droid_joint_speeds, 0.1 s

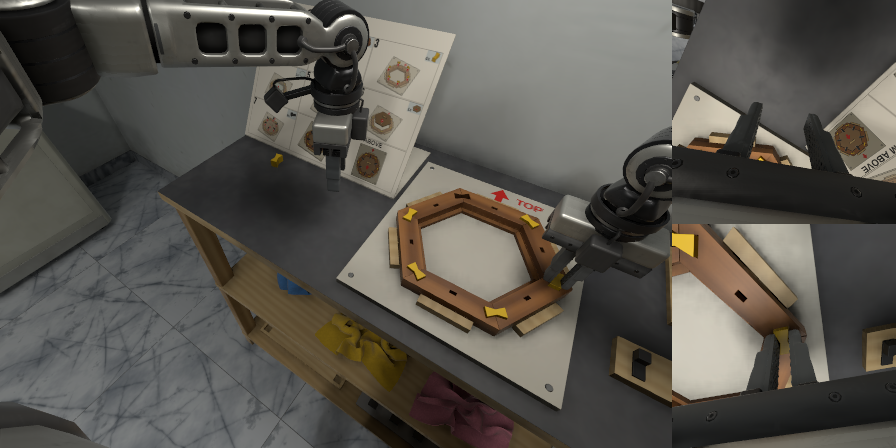R joints 71 52 -79 103 -102 88 -111, 441 -240 48, 1 0 -100, -34 -94 0, 12. L joints 97 25 -103 79 -81 82 -34, 517 120 109, 0 0 -100, 100 8 0, 46. Torso joints 413. Base. Camera 116 19 444, 65 16 -75, 25 -97 0

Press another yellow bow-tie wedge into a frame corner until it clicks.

[-0.05, -0.03, -0.03, -0.05, -0.04, -0.06, -0.02, 1.00, 0.00, -0.01, 0.00, -0.02, 0.00, 0.00, -0.01, 0.58, 0.000, 0.000, 0.000, 0.00]
